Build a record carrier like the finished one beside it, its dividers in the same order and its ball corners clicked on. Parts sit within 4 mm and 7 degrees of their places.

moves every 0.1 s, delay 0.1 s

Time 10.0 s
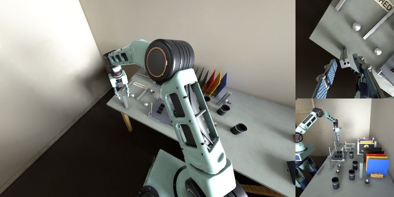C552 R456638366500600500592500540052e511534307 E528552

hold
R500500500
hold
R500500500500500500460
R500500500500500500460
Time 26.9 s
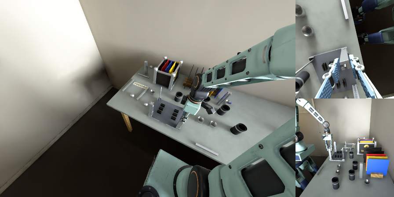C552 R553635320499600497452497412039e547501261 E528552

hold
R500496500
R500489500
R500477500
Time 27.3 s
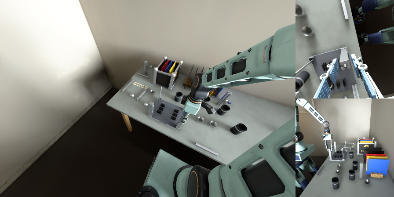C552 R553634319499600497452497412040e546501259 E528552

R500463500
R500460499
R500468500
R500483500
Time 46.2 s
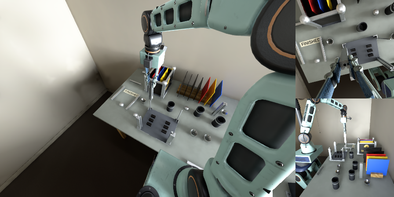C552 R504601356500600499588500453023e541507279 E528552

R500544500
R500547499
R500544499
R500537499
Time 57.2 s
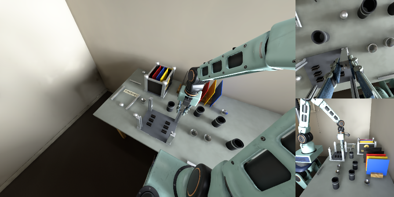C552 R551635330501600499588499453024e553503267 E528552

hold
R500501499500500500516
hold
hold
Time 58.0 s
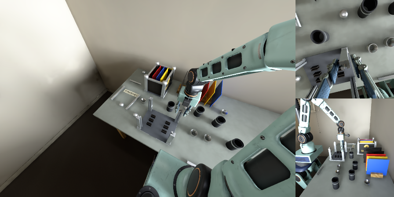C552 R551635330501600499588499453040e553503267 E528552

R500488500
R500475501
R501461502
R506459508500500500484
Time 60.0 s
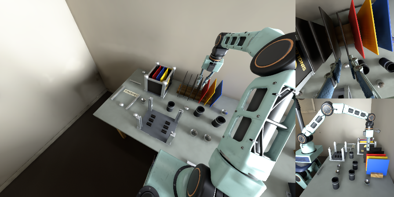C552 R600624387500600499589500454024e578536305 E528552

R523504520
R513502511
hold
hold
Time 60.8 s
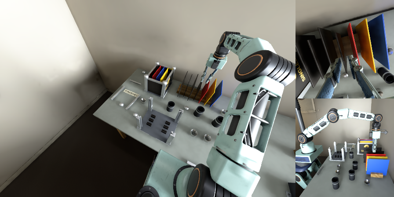C552 R607626394500600500589500454024e580546311 E528552

R499519512
R499529506
R501526501
R501517500
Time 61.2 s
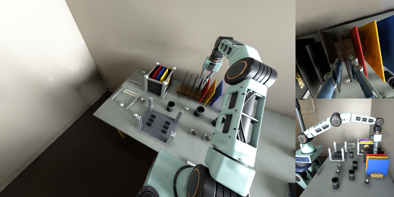C552 R606636397501600498588498453024e579553315 E528552

R500508500
hold
hold
hold
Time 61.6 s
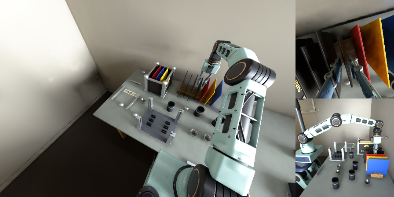C552 R606638397501600499588498453024e580553315 E528552

R501500500500500500476
hold
R500500500
hold
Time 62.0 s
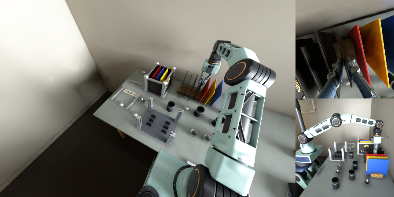C552 R607638397501600499588498453004e580553315 E528552

hold
hold
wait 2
Re494497502
hold
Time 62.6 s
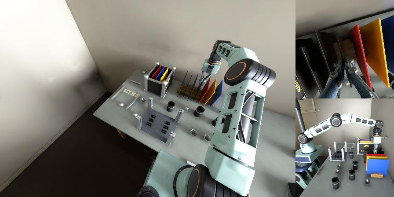C552 R607638397501600499588498453004e579553316 E528552

Re489497504
R500497500
R500490500
R500479500
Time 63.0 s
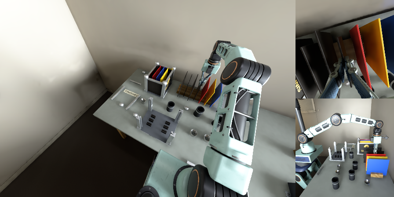C552 R607636397502600499588498453004e576552316 E528552

R500463500
R499449499
R498442497
R494445492
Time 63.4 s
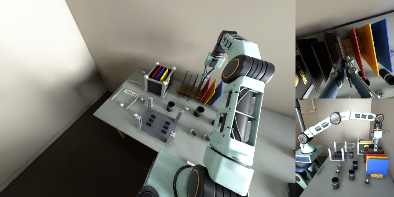C552 R606620397501600499588498453004e574548315 E528552

R485455481
R476467469
R469477459
R466485454
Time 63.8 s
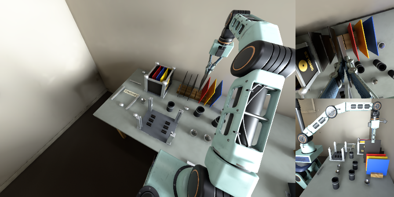C552 R597601385502600500588498453004e568527302 E528552

R465488453
R465488453499500501500
R464488453
R464488452499500501500
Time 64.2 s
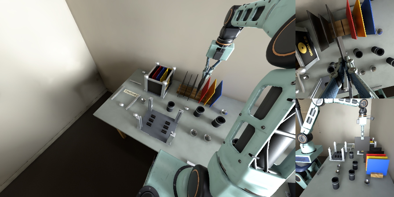C552 R582596365502600500588498453004e558509280 E528552

R464488453
R464489453499500501500
R465489454
R465488454499500501500
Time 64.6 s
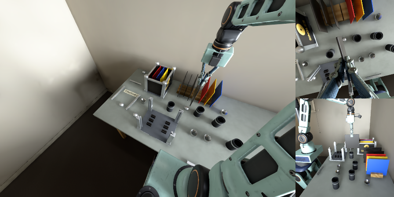C552 R568591346501600500588499453004e548501259 E528552

R465488454
R464488454499500501500
R464488454
R466492456499500501500e486504454
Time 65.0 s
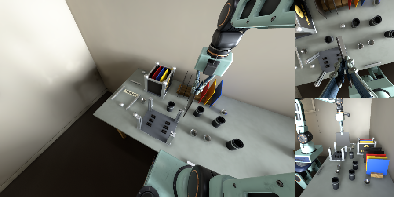C552 R552586326501600501588499453004e537499237 E528552

R473506465
R481518475
R490521488
R496517497
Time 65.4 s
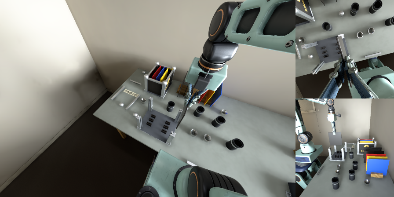C552 R542590313501600501588499453004e535500226 E528552

R499510500
hold
hold
hold
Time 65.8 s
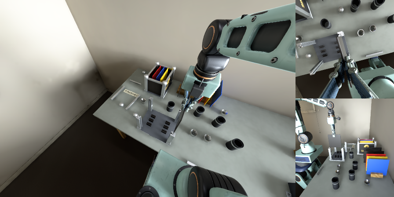C552 R542593312500600500588500453004e535500227 E528552

hold
R500500501
R501504502500500501500
R502508502
R502509501500500501500
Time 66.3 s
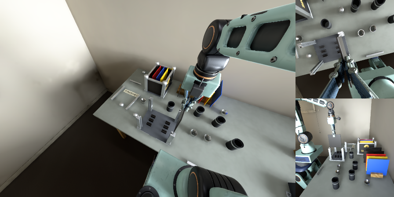C552 R542594313500600500588500453004e535500228 E528552

R501507500
R500506500
R500506500
R500504500
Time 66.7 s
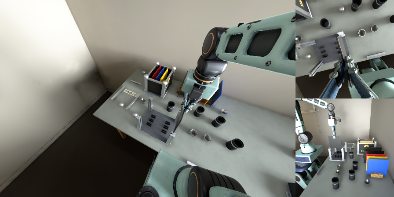C552 R542598313499600500588501453004e536500229 E528552

hold
hold
R500493500
R500487500
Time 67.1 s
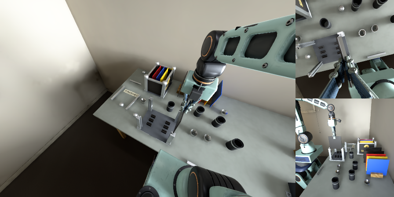C552 R542597313499600500588501453004e536500229 E528552

R499487499501500499500
R499491498502500499500
R499495498502500499500
hold
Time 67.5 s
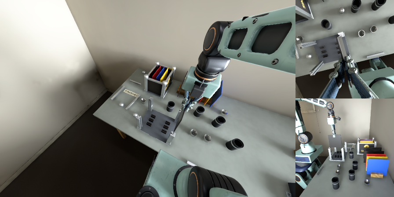C552 R542593312500600502588501453004e535500226 E528552

hold
hold
R501505501
R501509502499499500500
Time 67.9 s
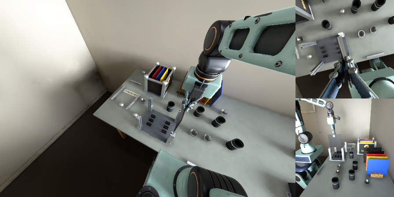C552 R542594312501600502588501453004e535500226 E528552

R501509502
R500506501
R500506500
R500506500
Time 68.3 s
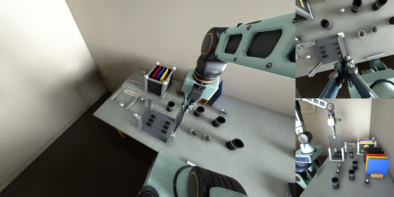C552 R542597313501600501589500454004e535500228 E528552

R500504500
hold
hold
R500500500501500500500
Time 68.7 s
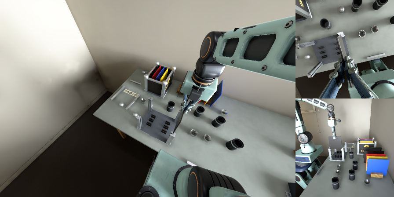C552 R542599313500600501589500454004e536500229 E528552

hold
R500501501
R500507501
R500515501
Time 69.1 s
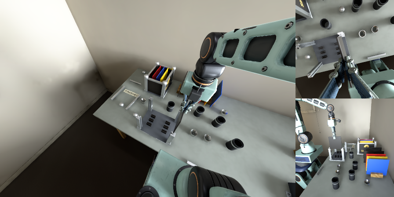C552 R542600313500600501589500454004e536500229 E528552

R500525501
R500535500
R500541500
R500541500
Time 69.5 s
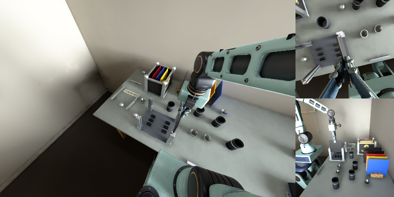C552 R542614313500600502589501454004e538499236 E528552

R500541500
R500538500
R500531500
R500524500
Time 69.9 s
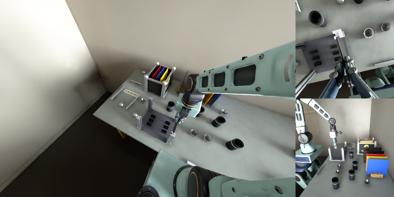C552 R542631313500600502589501454004e541499248 E528552

R500517499
R500512499
R500505500
hold
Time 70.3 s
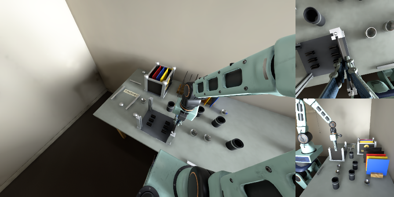C552 R542636313500600502589501454004e542499253 E528552

hold
R500504500500500500512
hold
hold
hold
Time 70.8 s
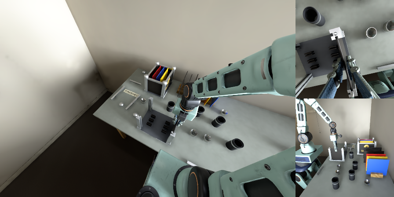C552 R542637313500600502589501454018e543500254 E528552

R500499499
hold
R500495500
R500487500
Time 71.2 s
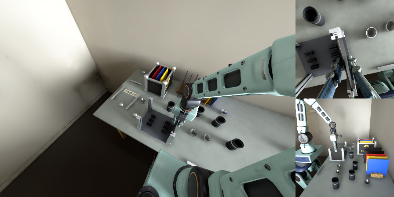C552 R542636313500600502589501454018e542499253 E528552

R501474501
R502460502
R507457511500500500506
R515468524
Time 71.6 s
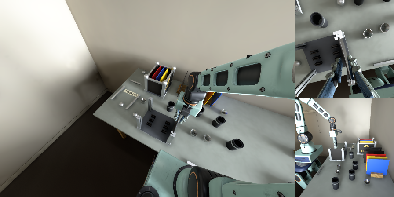C552 R544619316500600503589501454018e539499242 E528552

R523484538
R529497547499500500500
R531504551
R531506552
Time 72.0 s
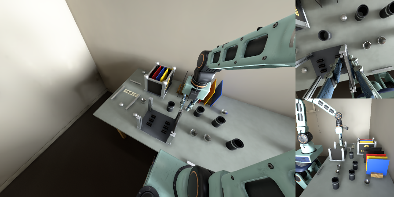C552 R555617333500600501589501454024e546500258 E528552

R532506551
R532506551500500500500
R532506552
R531507552
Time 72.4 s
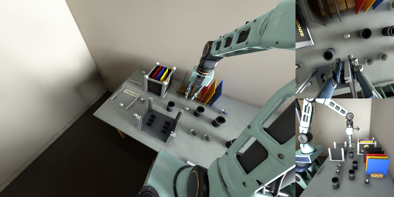C552 R568620355499600500589501454024e555508279 E528552

R532507552
R532506551501500499500
R531506551
R531506552
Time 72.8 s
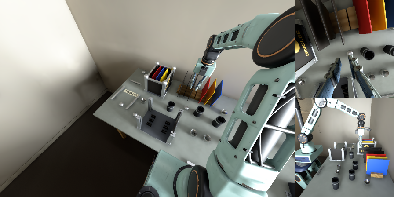C552 R582622378500600500589500454024e563521298 E528552

R530506550
R529506548
R524505541
R516504528
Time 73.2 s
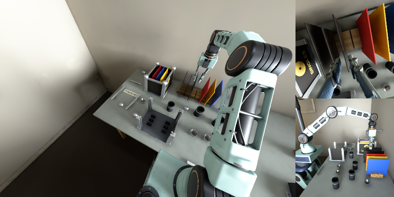C552 R595625397499600500589500454024e569543314 E528552

R509502516501500499500
R504500507
hold
hold
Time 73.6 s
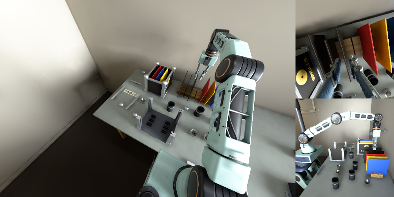C552 R597625402500600500589500454024e570550318 E528552

R499506501499500499500
R499514502
R499524502499500499500
R500529501
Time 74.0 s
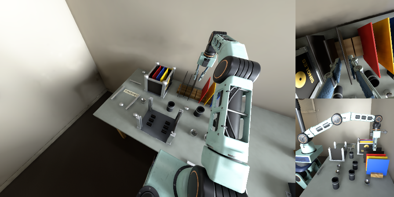C552 R597631402501600499589498454024e570553319 E528552

R499525501
R500515501
R500506500
hold
